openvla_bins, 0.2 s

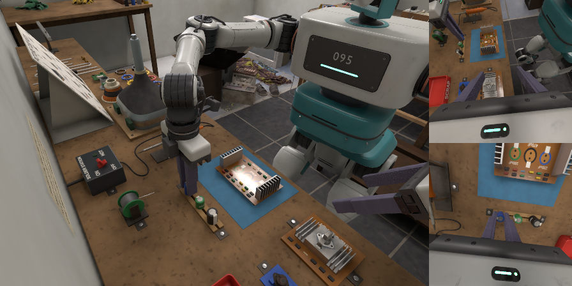R -63 105 641, 0 78 63, 58 51 -63, 20. L 270 94 494, -39 27 88, 80 -37 47, 94. Base. Camera 517, 0 -78 -63

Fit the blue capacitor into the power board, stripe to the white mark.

128 120 121 128 129 129 0 128 128 128 128 128 128 187 128 128 128
